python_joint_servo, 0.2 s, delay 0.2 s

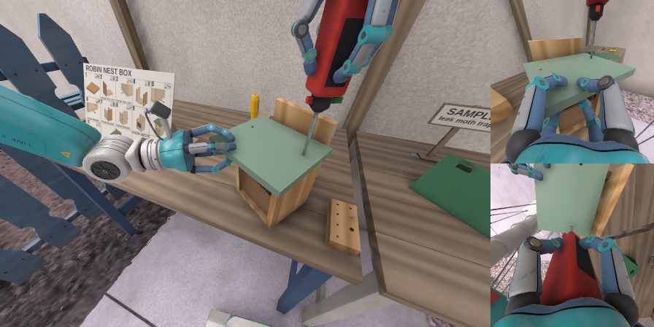R joints 89 32 -70 97 -86 91 -25, 413 -40 1196, -1 3 -100, 30 -95 -3, 34, tips 0 -24 122, 22 0 122, 0 23 122, -26 0 122. L joints 52 54 -101 99 -120 -41 -48, 410 103 1046, 36 -93 -1, -66 -27 70, 17, tips 0 18 122, 19 0 122, 0 -13 123, -13 0 122. Torso joints 643. Base. Head 12 42. Camera 157 18 1244, 73 16 -67, 21 -98 0
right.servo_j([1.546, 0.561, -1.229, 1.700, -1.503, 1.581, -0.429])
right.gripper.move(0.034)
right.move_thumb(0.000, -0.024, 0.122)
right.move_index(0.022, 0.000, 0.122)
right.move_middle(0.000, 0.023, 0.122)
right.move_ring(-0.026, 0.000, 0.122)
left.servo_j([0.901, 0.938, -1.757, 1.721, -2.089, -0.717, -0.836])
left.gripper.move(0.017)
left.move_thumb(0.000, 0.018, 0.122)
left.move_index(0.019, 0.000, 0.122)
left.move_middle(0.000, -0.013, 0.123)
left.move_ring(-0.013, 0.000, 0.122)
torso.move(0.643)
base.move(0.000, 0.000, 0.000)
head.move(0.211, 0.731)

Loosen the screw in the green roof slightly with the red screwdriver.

right.servo_j([1.560, 0.567, -1.219, 1.705, -1.488, 1.593, -0.434])
right.gripper.move(0.019)
right.move_thumb(0.000, 0.015, 0.091)
right.move_index(-0.025, 0.000, 0.074)
right.move_middle(0.003, -0.025, 0.073)
right.move_ring(0.024, 0.000, 0.072)
left.servo_j([0.901, 0.937, -1.759, 1.720, -2.095, -0.727, -0.831])
left.gripper.move(0.002)
left.move_thumb(0.000, -0.016, 0.093)
left.move_index(-0.027, -0.001, 0.068)
left.move_middle(0.000, 0.031, 0.063)
left.move_ring(0.030, -0.001, 0.064)
